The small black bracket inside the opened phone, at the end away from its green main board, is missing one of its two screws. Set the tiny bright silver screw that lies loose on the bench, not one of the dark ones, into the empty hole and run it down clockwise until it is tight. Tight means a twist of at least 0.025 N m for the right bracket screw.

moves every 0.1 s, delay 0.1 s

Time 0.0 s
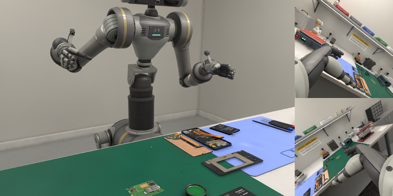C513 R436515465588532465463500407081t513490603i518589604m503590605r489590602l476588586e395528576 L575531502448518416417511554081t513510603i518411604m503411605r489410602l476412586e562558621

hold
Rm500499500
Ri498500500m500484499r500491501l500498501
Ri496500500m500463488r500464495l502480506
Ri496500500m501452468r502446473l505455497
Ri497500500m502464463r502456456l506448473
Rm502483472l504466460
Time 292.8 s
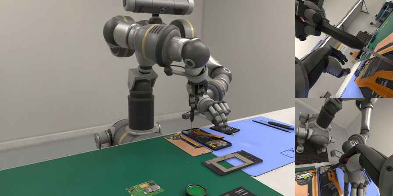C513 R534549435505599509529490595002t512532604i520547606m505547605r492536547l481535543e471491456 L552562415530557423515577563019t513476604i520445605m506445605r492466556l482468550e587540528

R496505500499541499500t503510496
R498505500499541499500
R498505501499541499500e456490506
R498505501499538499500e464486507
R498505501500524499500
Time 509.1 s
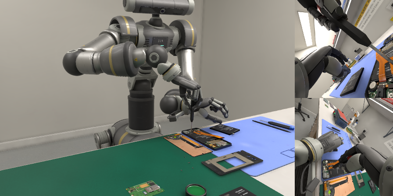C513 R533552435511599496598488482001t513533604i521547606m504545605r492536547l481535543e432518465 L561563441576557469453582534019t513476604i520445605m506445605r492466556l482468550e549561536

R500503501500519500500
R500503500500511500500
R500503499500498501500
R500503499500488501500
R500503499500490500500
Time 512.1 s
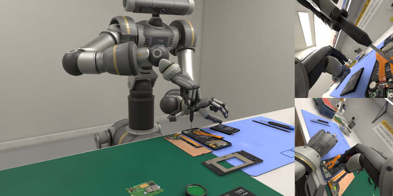C513 R532552435509599493586489450001t513533604i521547606m504546605r492536547l481535543e431518465 L561563441576557469454582534019t513476604i520445605m506445605r492466556l482468550e549561536

R501503502500524500500
R501503501500516500500
R500503500500511500500
hold
R500503500500493501500
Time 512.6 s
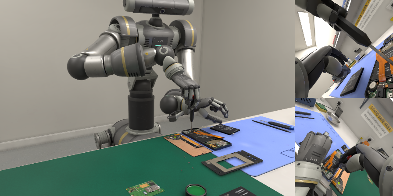C513 R533552436507599490566488426001t512533604i521547606m504546605r492536547l481535543e435522465 L561563441576557469454582534019t513476604i520445605m506445605r492466556l482468550e549561536

R499503499500480501500e489490500
R499503498500481501500
R499503499501490500500
R500503500501507500500
R500503501500520500500
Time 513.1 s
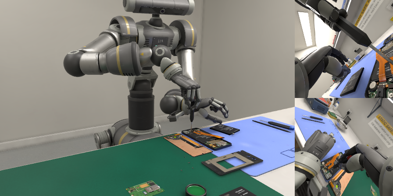C513 R533552436509599492579488440001t513533604i521547606m504545605r492536547l481535543e432519465 L561563441576557469453582534019t513476604i520445605m506445605r492466556l482468550e549561536

R501503501500519500500
R500503500500511500500
R499503499500498500500
R500503500501489500500
R499502499501490501500
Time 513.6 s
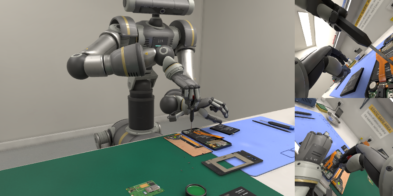C513 R533552436508599490568488428001t513533604i521547606m504546605r492536547l481535543e435521465 L561563441576557469454582534019t513476604i520445605m506445605r492466556l482468550e549561536

R499502499500496501500
hold
hold
R500503500500486500500
R500503500500474500500
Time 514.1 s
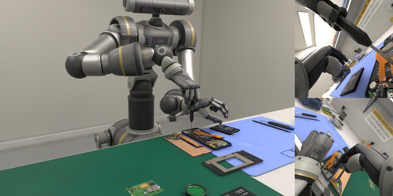C513 R533552436508599491574488434001t513533604i521547606m504546605r492536547l481535543e434520465 L561563441576557469454582534019t513476604i520445605m506445605r492466556l482468550e549561536

R499503499500482500500
R500503499500496500500
R500503500500502500500
R500503500500502500500
R500503500500499501500
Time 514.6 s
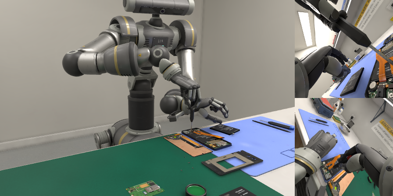C513 R533552436510599492585487449001t513533604i521547606m504545605r492536547l481535543e431518465 L561563441576557469454582534019t513476604i520445605m506445605r492466556l482468550e549561536

R500503500500496501500e499496499
R500503499500496500500
hold
hold
hold
